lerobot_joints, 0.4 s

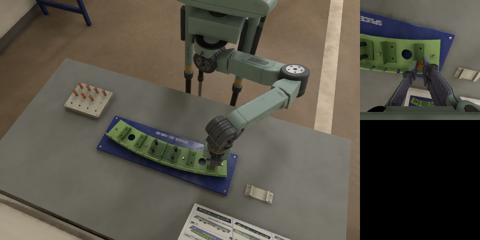R joints -77 105 75 108 70 99 133, 649 151 945, 0 -1 -100, -22 98 -1, 13. Torso joints 602. Base. Camera 985 176 1823, -45 -20 -87, -36 93 -3
{"j1.pos": -76.6, "j2.pos": 105.3, "j3.pos": 75.2, "j4.pos": 107.8, "j5.pos": 70.3, "j6.pos": 98.6, "j7.pos": 132.5, "grip.pos": 11, "t1.pos": 601.8, "forward.pos": 0.0, "left.pos": 0.0, "turn_left.pos": 0.0}

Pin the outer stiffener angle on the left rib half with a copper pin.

{"j1.pos": -76.6, "j2.pos": 104.6, "j3.pos": 76.0, "j4.pos": 108.4, "j5.pos": 71.2, "j6.pos": 98.0, "j7.pos": 132.4, "grip.pos": 7, "t1.pos": 601.8, "forward.pos": -0.1, "left.pos": 0.0, "turn_left.pos": 0.0}
